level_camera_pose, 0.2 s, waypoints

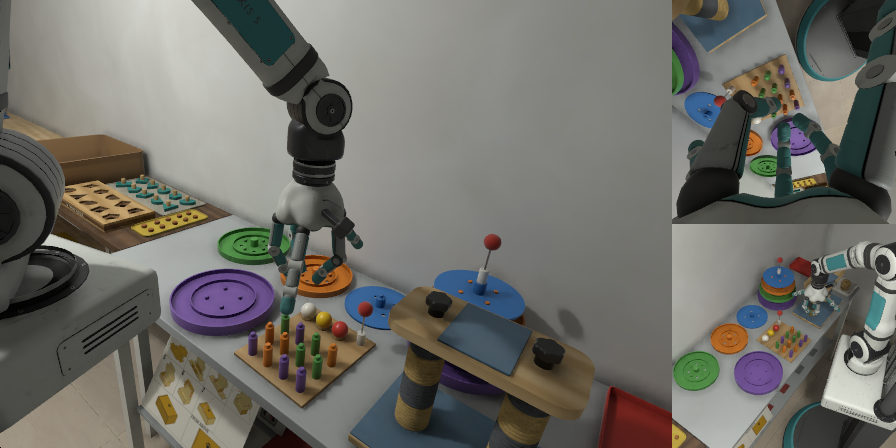R -16 325 543, 0 100 0, -89 0 45, 23, tips 0 -20 146, 113 -37 129, 11 16 146, -11 16 146, -113 -37 129. Base. Camera 583, 4 40 91, 100 -9 0
R496581386500600500411500545023t500500500i500500500m500500500r500500500l500500500 B500500500

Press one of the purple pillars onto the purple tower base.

R496585386500600500412500548023
